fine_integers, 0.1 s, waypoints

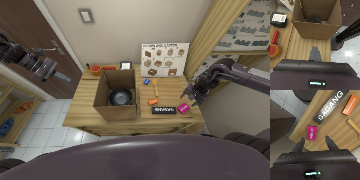R 364 -386 948, 0 0 -100, 78 62 0, 73. L 486 331 1105, -4 -57 -82, -100 7 0, 0. Base. Head -6 56. Camera 125 -8 1490, 55 -6 -83, -10 -99 0
36386,-38584,94837,13648,28257,-21,7280,48618,33062,110518,17954,-19317,5725,0,0,0,0,-1033,9775

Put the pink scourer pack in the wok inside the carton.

36222,-40624,93148,14994,27624,-8,7280,48641,33071,110539,17957,-19321,5722,11,9,-45,5,-1218,9731
